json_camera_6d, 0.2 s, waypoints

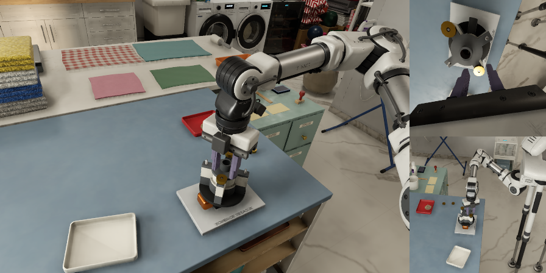R 46 74 611, -7 80 59, 82 39 -43, 36. Base. Camera 582, 7 -80 -60
{"arm": {"position": [0.046, 0.074, 0.611], "rotation": [0.575, -0.456, 0.679, 0.815, 0.388, -0.430], "gripper": 0.036}, "base": [0.000, 0.000, 0.000]}

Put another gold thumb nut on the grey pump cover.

{"arm": {"position": [0.067, 0.043, 0.640], "rotation": [0.245, -0.566, 0.787, 0.967, 0.199, -0.158], "gripper": 0.040}, "base": [-0.001, 0.000, 0.000]}
